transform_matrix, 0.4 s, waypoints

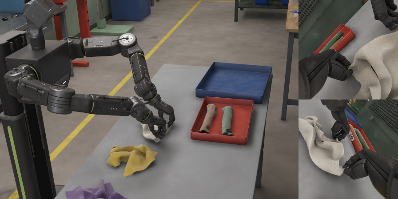R 625 -81 862, 3 3 -100, 64 77 4, 0, tips 13 38 103, 19 49 106, 4 42 104, -11 40 102, -24 41 92. L 623 69 834, 4 1 -100, -100 -4 -4, 0, tips 14 -38 102, 17 -50 105, 3 -45 103, -11 -45 103, -23 -46 92. Base. Camera 1123 -1535 1757, -31 85 -43, 95 32 -5
right matrix: -0.766 0.642 0.028 0.625 0.642 0.766 0.032 -0.081 -0.001 0.043 -0.999 0.862; gripper: 0.000; thumb: 0.013 0.038 0.103; index: 0.019 0.049 0.106; middle: 0.004 0.042 0.104; ring: -0.011 0.040 0.102; little: -0.024 0.041 0.092
left matrix: 0.040 -0.999 0.037 0.623 -0.999 -0.040 0.006 0.069 -0.005 -0.037 -0.999 0.834; gripper: 0.000; thumb: 0.014 -0.038 0.102; index: 0.017 -0.050 0.105; middle: 0.003 -0.045 0.103; ring: -0.011 -0.045 0.103; little: -0.023 -0.046 0.092
base: 0.000 0.000 0.000

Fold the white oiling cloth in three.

right matrix: -0.741 0.671 0.023 0.623 0.672 0.740 0.028 -0.081 0.002 0.036 -0.999 0.879; thumb: 0.015 0.050 0.097; index: 0.017 0.035 0.101
left matrix: 0.012 -0.999 0.037 0.619 -1.000 -0.012 0.006 0.073 -0.005 -0.037 -0.999 0.867; thumb: 0.014 -0.047 0.098; index: 0.017 -0.040 0.102; middle: 0.003 -0.046 0.103; ring: -0.011 -0.044 0.103
